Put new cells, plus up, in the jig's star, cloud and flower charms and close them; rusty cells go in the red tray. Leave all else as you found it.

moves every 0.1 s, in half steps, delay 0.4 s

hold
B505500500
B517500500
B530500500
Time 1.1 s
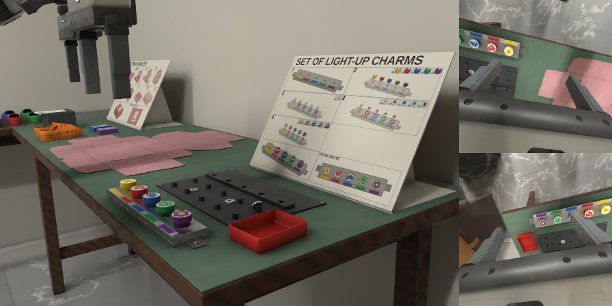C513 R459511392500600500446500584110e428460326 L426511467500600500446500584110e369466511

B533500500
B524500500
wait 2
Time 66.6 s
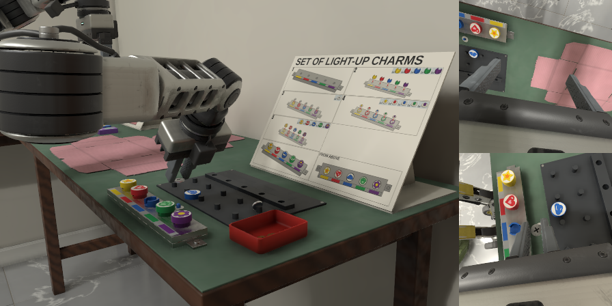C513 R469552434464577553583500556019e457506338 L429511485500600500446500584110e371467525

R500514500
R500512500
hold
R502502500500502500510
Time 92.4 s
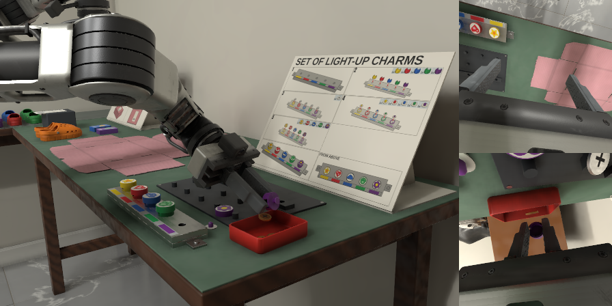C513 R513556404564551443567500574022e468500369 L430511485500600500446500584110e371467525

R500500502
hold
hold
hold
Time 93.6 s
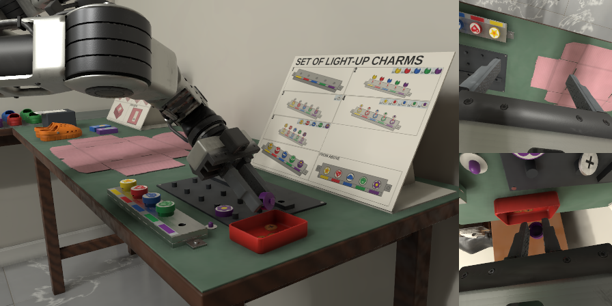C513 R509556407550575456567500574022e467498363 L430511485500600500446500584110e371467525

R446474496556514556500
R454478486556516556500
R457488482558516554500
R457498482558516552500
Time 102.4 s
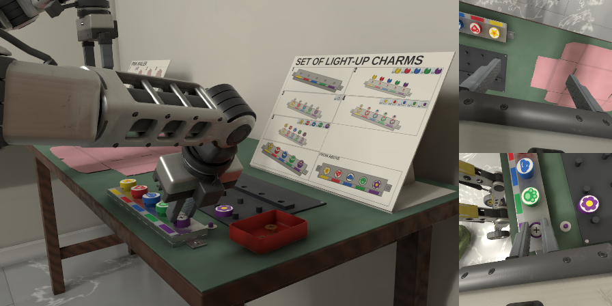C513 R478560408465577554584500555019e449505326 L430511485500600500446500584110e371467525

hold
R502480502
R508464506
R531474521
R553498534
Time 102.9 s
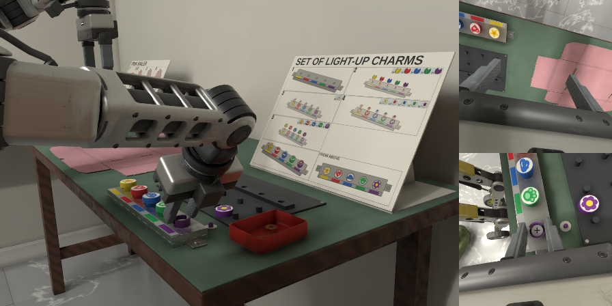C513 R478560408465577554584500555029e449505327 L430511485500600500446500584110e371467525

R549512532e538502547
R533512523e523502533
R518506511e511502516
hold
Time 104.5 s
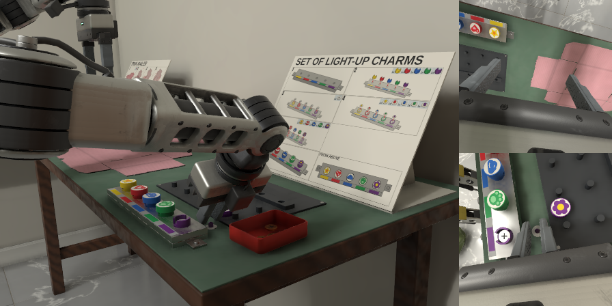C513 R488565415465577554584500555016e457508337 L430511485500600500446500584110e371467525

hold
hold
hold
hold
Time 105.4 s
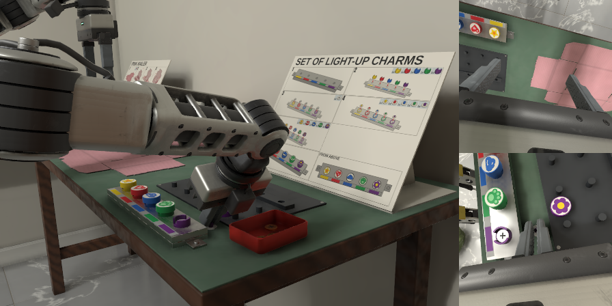C513 R488565415465577554584500555007e457508337 L430511485500600500446500584110e371467525

R500472500
R498466498
R488454492
R475448483
R459466473
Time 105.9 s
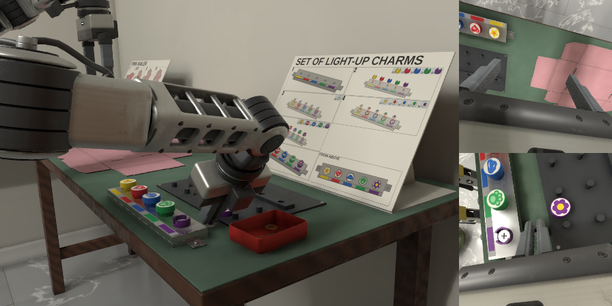C513 R488563415465577554584500555007e456507337 L430511485500600500446500584110e371467525

R449492466
R461514475
R480524487
R492524496
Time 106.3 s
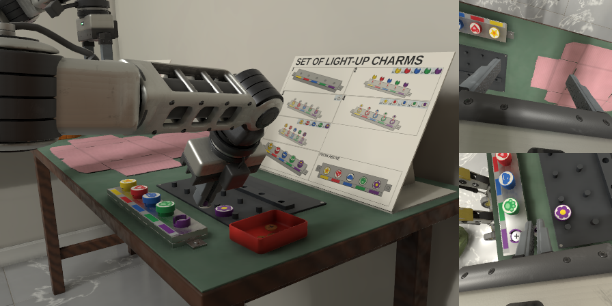C513 R485553413465577554584500555007e452504331 L430511485500600500446500584110e371467525

R498520498
R500516500
R500514500
hold
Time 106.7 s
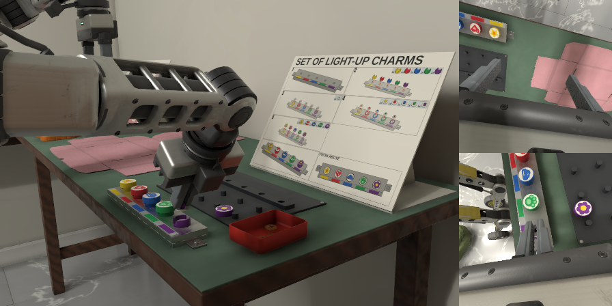C513 R478556408465577554584500555007e449505326 L430511485500600500446500584110e371467525

R500502500500500500520
hold
hold
hold
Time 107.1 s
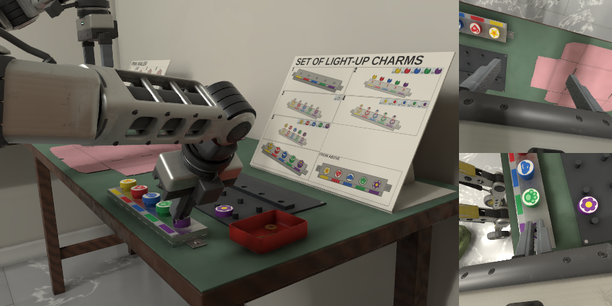C513 R478560408465577554584500555007e449505326 L430511485500600500446500584110e371467525

hold
hold
R504480504
R510464510
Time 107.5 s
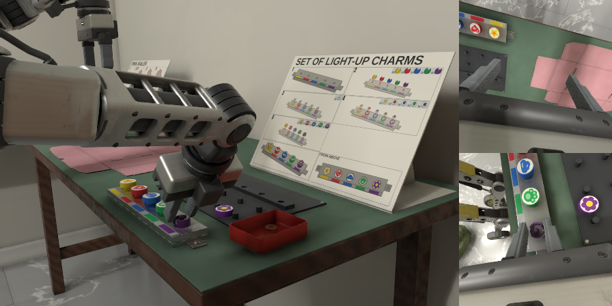C513 R478560408465577554584500555027e449505326 L430511485500600500446500584110e371467525

R533474539
R556494566500500500515e552506566
R561506574e555508580
R556510566e545508576
R540512547e530508557
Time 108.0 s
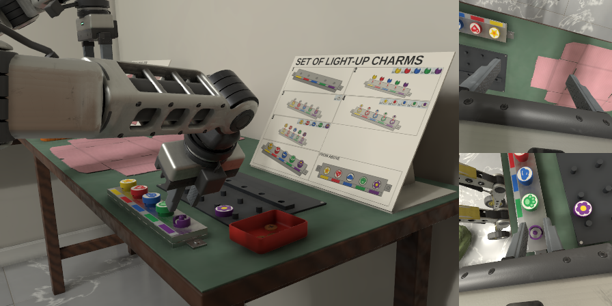C513 R481555412465577554584500555027e451505330 L429510484500600500446500584110e371467525

R527508531e519502537
R513504514e507500516
hold
R500500500
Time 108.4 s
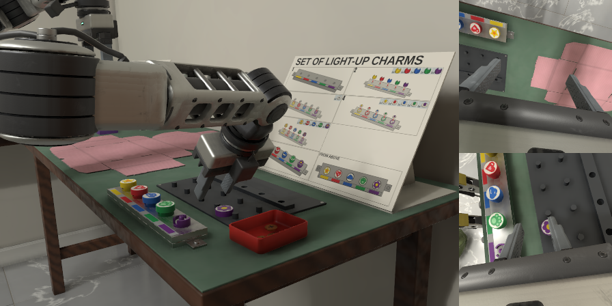C513 R492556426464577554584501555042e461507345 L430511485500600500446500584110e371467525

hold
R500504500
R500514500
R500526500
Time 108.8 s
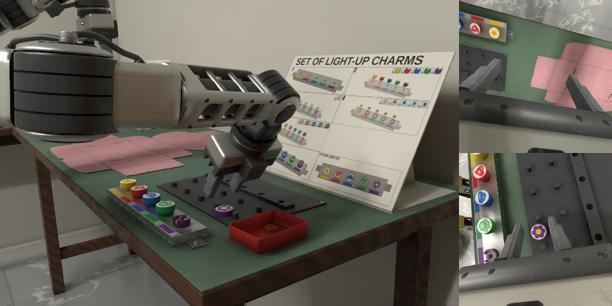C513 R494557428465577554584500555042e462507347 L429510485500600500446500584110e371467525

R500532500
R500532500
R500522500
R500514500
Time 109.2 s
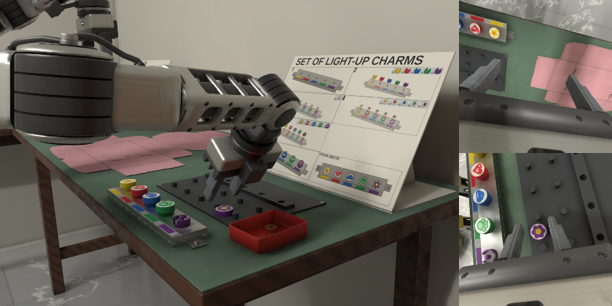C513 R494560428465577554584500555042e462508348 L430511485500600500446500584110e371467525

hold
hold
R500500500500500500460
R500500500500500500460
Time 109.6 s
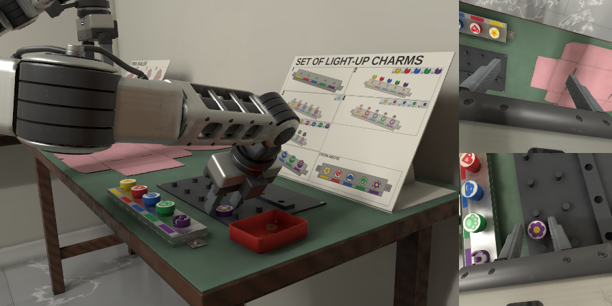C513 R494565428465577554584500555042e462510348 L430511485500600500446500584110e371467525

R500500500500500500490
R500500500500500500490
R500500500500500500490
hold
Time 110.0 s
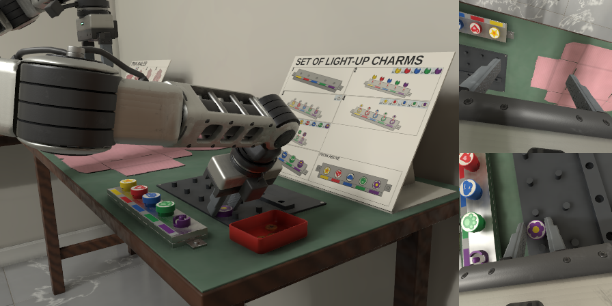C513 R494565428465577554584500555031e462510348 L430511485500600500446500584110e371467525

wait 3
R500492500
R500484500
R500468500
R496454496
R473450469
R448456438
R435474420
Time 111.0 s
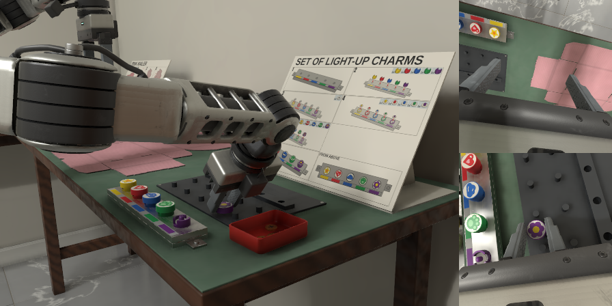C513 R494561428465577554584500555031e462509348 L430511485500600500446500584110e371467525

R435494422
R452516444
R471528469
R489526486
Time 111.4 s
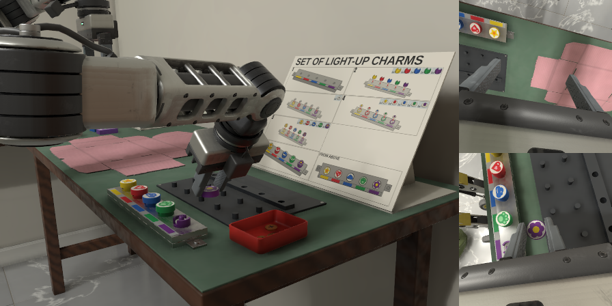C513 R485553417466577554584500554031e455505334 L429511484500600500446500584110e371468525

R496520494
R500514500
R500512502
R500508500
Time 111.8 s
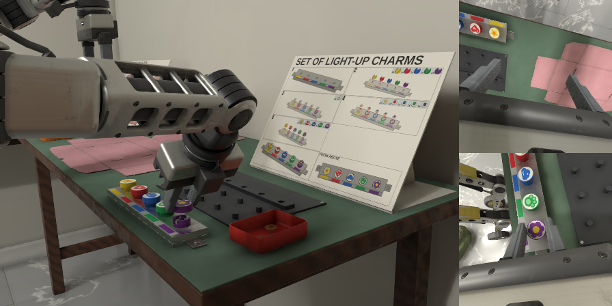C513 R478557408465577554584500555031e449505326 L430511485500600500446500584110e371468525

hold
hold
R500504500
R500506500
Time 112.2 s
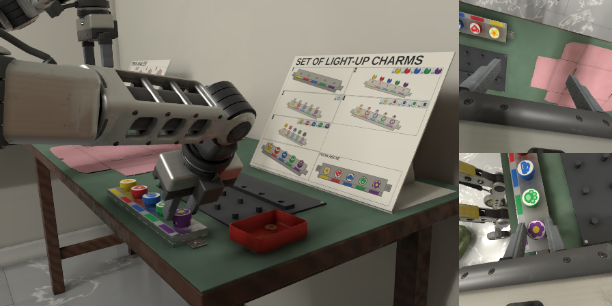C513 R478559408465577554584500555031e449505326 L430511485500600500446500584110e371467525

R500512500
R500518500
R500522500
R500526500
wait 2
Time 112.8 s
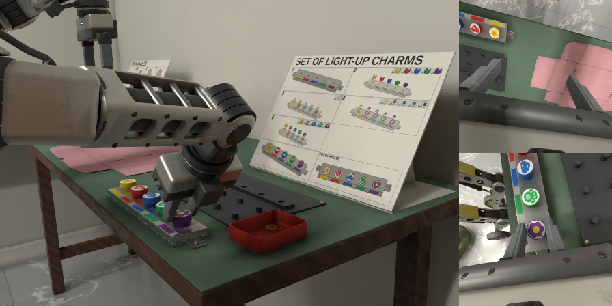C513 R478560408465576554584500555031e449505326 L429510485500600500446500584110e371467525

R500516500
R500506500
R500502500
R500500500498500500513
R500498500
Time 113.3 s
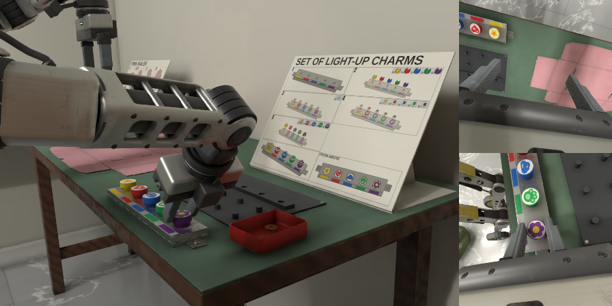C513 R478560408464576555584500555031e449505327 L429511485500600500446500584110e371468525

hold
hold
R500496500
R500478500
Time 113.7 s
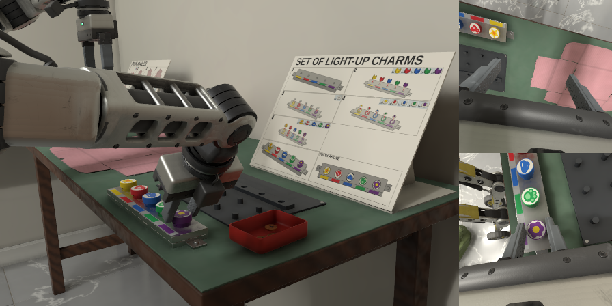C513 R478560408464577554584501555044e449505327 L430511485500600500446500584110e371468525

R498454496
R491426476
R486408455500500500516
R482412443
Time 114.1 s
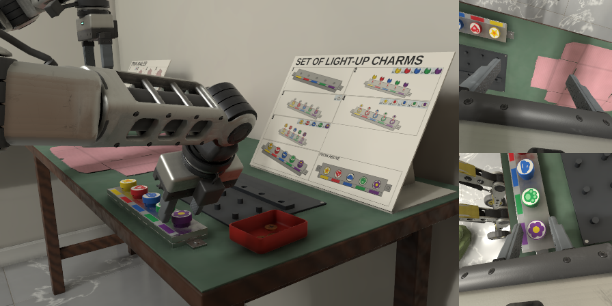C513 R478559408464577553584501555044e449505326 L430511485500600500446500584110e371467525

R480426443
R484448455
R489466472
R497484486
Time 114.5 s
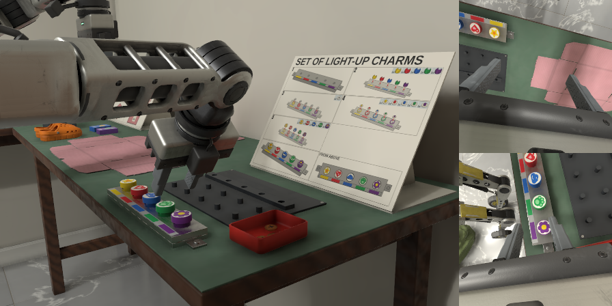C513 R476542402465577554584500555060e443502320 L429511485500600500446500584110e371467525

hold
hold
hold
hold
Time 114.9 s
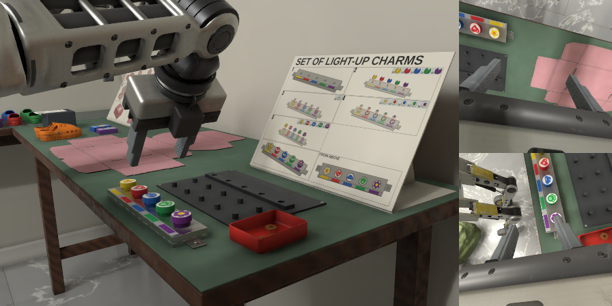C513 R473532393465577554584500555060e438501317 L430511485500600500446500584110e371467525

hold
hold
hold
hold
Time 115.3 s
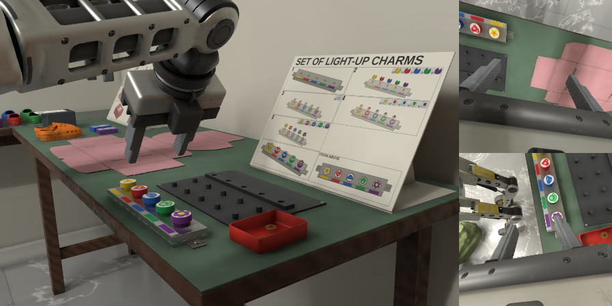C513 R473532393465577554584501555060e438501317 L430511485500600500446500584110e371467525

hold
hold
hold
hold
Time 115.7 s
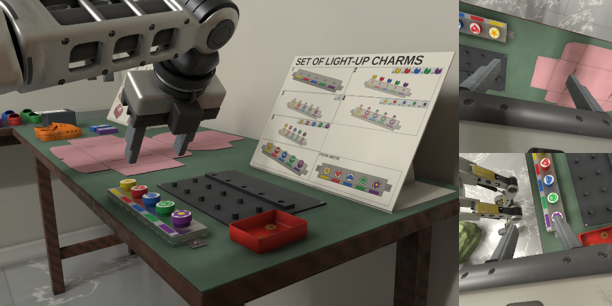C513 R473532393464577553584501555060e438501317 L430511485500600500446500584110e371467525

done
